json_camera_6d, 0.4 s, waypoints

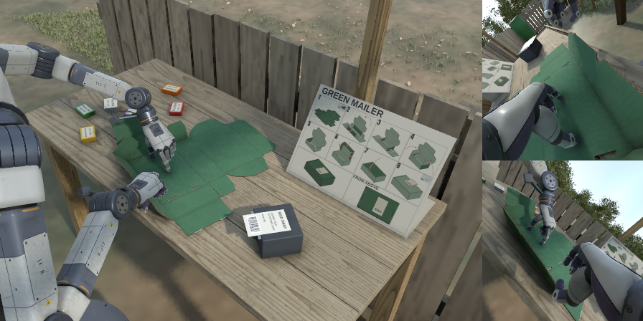R -248 103 1242, 17 46 87, 35 -85 38, 18, tips 17 24 107, 17 70 108, 6 43 74, -10 40 66, -21 39 60. L -266 8 1462, 2 77 64, -64 -48 60, 56, tips 15 4 124, 16 -92 125, 6 -43 75, -10 -40 66, -21 -39 59. Base. Camera 956, -1 -77 -64
{"right": {"position": [-0.248, 0.103, 1.242], "rotation": [-0.920, -0.245, 0.306, 0.354, -0.853, 0.382], "gripper": 0.018, "thumb": [0.017, 0.024, 0.107], "index": [0.017, 0.070, 0.108], "middle": [0.006, 0.043, 0.074], "ring": [-0.010, 0.040, 0.066], "little": [-0.021, 0.039, 0.060]}, "left": {"position": [-0.266, 0.008, 1.462], "rotation": [-0.767, 0.422, -0.483, -0.641, -0.479, 0.600], "gripper": 0.056, "thumb": [0.015, 0.004, 0.124], "index": [0.016, -0.092, 0.125], "middle": [0.006, -0.043, 0.075], "ring": [-0.010, -0.040, 0.066], "little": [-0.021, -0.039, 0.059]}, "base": [0.000, 0.000, 0.000]}

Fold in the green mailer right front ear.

{"right": {"position": [-0.242, 0.120, 1.262], "rotation": [-0.920, -0.247, 0.305, 0.356, -0.851, 0.386], "gripper": 0.018, "thumb": [0.017, 0.023, 0.107], "index": [0.017, 0.070, 0.107], "middle": [0.006, 0.043, 0.074], "ring": [-0.010, 0.040, 0.066], "little": [-0.021, 0.039, 0.060]}, "left": {"position": [-0.269, 0.025, 1.479], "rotation": [-0.767, 0.416, -0.489, -0.642, -0.488, 0.591], "gripper": 0.052, "thumb": [0.014, -0.005, 0.125], "index": [0.014, -0.099, 0.125], "middle": [0.006, -0.043, 0.075], "ring": [-0.010, -0.040, 0.067], "little": [-0.021, -0.039, 0.059]}, "base": [0.000, 0.000, 0.000]}
